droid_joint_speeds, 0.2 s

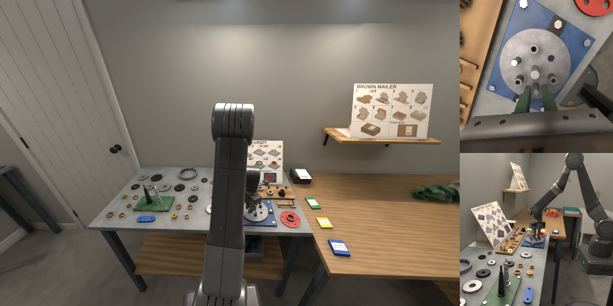R joints 13 39 99 0 42 52, 473 -162 906, 0 0 -100, -90 -43 0, 21. Torso joints 484. Base. Camera -78 -9 1552, 87 -8 -48, -9 -100 0

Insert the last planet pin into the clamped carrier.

[-0.02, -0.23, -0.06, 0.01, 0.28, 0.01, 0.81, 0.000, 0.000, 0.000, 0.00]
